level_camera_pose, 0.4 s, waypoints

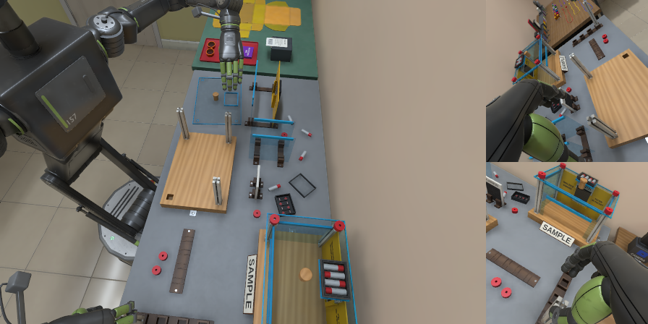R -263 651 43, -2 95 31, 100 1 3, 51, tips 15 14 124, 23 80 126, 7 80 125, -10 40 66, -21 40 60. L -41 577 726, 1 100 -8, -3 8 100, 96, tips 15 12 123, 21 -106 124, 4 -106 125, -13 -107 122, -28 -104 102. Base. Camera 892, 2 83 55, 100 -3 0
R434663261498595531600501503051t500500500i500500500m500500500r500500500l500500500 L490644432501600492497508600096t500500500i500500500m500500500r500500500l500500500 B500500500

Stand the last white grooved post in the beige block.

R433667257503595531600500491051r500500499 L490644432500600492497508600096
